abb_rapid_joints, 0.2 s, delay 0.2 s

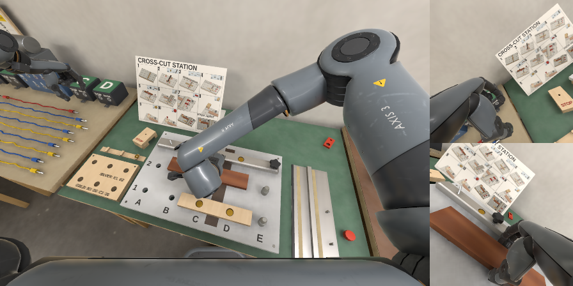R joints 99 26 -106 113 -128 81 -46, 408 17 74, 7 0 -100, 97 -25 6, 54, tips 16 9 124, 27 80 125, 6 80 125, -16 80 121. L joints 54 92 -54 85 106 -52 -12, 621 500 264, 0 -1 -100, -96 27 0, 28, tips 17 -16 123, 26 -77 125, 6 -44 75, -13 -40 66. Torso joints 697. Base. Head 0 53. Camera 125 0 623, 60 0 -80, 0 -100 0
T_ROB_R: MoveAbsJ [98.5,26.0,-106.1,113.5,-128.0,80.9,-46.4], vmax, fine, tool0;
T_ROB_R: g_MoveTo 54.1;
T_ROB_R: Set_thumb [16.4,9.4,123.9];
T_ROB_R: Set_index [26.6,80.0,124.9];
T_ROB_R: Set_middle [5.6,80.1,124.8];
T_ROB_R: Set_ring [-15.5,79.9,120.8];
T_ROB_L: MoveAbsJ [54.4,92.5,-53.6,84.5,106.2,-52.4,-12.1], vmax, fine, tool0;
T_ROB_L: g_MoveTo 28.5;
T_ROB_L: Set_thumb [16.8,-15.5,123.1];
T_ROB_L: Set_index [26.3,-77.0,124.7];
T_ROB_L: Set_middle [5.6,-44.0,75.1];
T_ROB_L: Set_ring [-13.1,-40.4,66.4];
Set_torso [696.8];
Set_base [0.0,0.0,0.0];
Set_head [0.1,53.0];

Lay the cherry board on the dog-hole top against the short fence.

T_ROB_R: MoveAbsJ [100.3,22.1,-108.0,113.7,-132.4,87.3,-41.6], vmax, fine, tool0;
T_ROB_R: g_MoveTo 63.6;
T_ROB_R: Set_thumb [16.3,6.6,123.9];
T_ROB_R: Set_index [27.5,85.8,124.9];
T_ROB_R: Set_middle [5.6,86.1,124.8];
T_ROB_R: Set_ring [-16.5,85.7,120.8];
T_ROB_L: MoveAbsJ [54.5,92.4,-53.7,84.5,106.0,-52.4,-11.9], vmax, fine, tool0;
T_ROB_L: Set_thumb [16.7,-15.3,123.0];
T_ROB_L: Set_index [26.5,-77.7,125.1];
T_ROB_L: Set_middle [5.6,-44.0,74.8];
T_ROB_L: Set_ring [-13.2,-40.4,66.3];
Set_base [-0.1,0.0,0.0];
Set_head [0.2,53.0];
